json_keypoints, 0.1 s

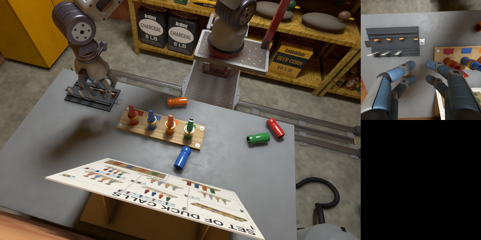R 791 -367 998, -2 1 -100, 0 100 1, 20, tips 18 -18 146, 18 18 146, -18 18 147, -18 -18 147. Camera 1188 -26 1583, -52 -8 -85, -26 96 6
{"arm": {"points": [793.2, -367.4, 1117.7, 791.0, -386.8, 997.6, 791.2, -346.7, 997.8], "thumb": [18.4, -18.4, 146.1], "index": [18.4, 17.7, 146.1], "middle": [-18.4, 18.0, 146.5], "ring": [-18.4, -17.8, 146.6]}}

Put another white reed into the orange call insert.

{"arm": {"points": [791.7, -418.6, 1090.6, 786.7, -438.8, 970.8, 786.9, -398.8, 970.7], "thumb": [18.4, -18.7, 146.4], "index": [18.4, 17.8, 146.1], "middle": [-18.4, 18.1, 146.5], "ring": [-18.4, -18.1, 146.3]}}
